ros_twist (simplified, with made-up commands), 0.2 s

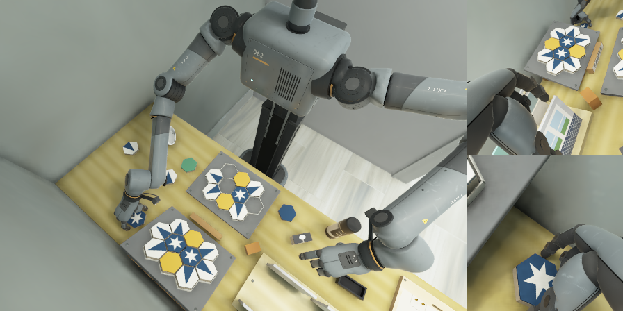R 719 -200 924, 0 -1 -100, 100 -8 0, 53, tips 17 -1 124, 28 93 125, 6 44 75, -13 40 67. L 465 400 1168, 3 -5 -100, -77 64 -5, 53, tips 17 0 124, 28 -94 125, 6 -44 75, -13 -40 67. Base. Camera 649 210 1845, -39 -26 -89, -60 80 3

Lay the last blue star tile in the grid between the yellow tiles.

right_twist: {linear: {x: 0.000, y: 0.000, z: 0.000}, angular: {x: 0.00, y: 0.00, z: -0.04}}
right_gripper: {position: 0.052}
right_thumb: {thumb_x: 0.000, thumb_y: 0.000, thumb_z: 0.000}
right_index: {index_x: 0.000, index_y: 0.000, index_z: 0.000}
right_middle: {middle_x: 0.000, middle_y: 0.000, middle_z: 0.000}
right_ring: {ring_x: 0.000, ring_y: 0.000, ring_z: 0.000}
left_twist: {linear: {x: 0.000, y: 0.000, z: 0.000}, angular: {x: 0.00, y: 0.00, z: 0.00}}
left_gripper: {position: 0.052}
left_thumb: {thumb_x: 0.000, thumb_y: 0.000, thumb_z: 0.000}
left_index: {index_x: 0.000, index_y: 0.000, index_z: 0.000}
left_middle: {middle_x: 0.000, middle_y: 0.000, middle_z: 0.000}
left_ring: {ring_x: 0.000, ring_y: 0.000, ring_z: 0.000}
cmd_vel: {linear: {x: 0.000, y: 0.000}, angular: {z: 0.00}}
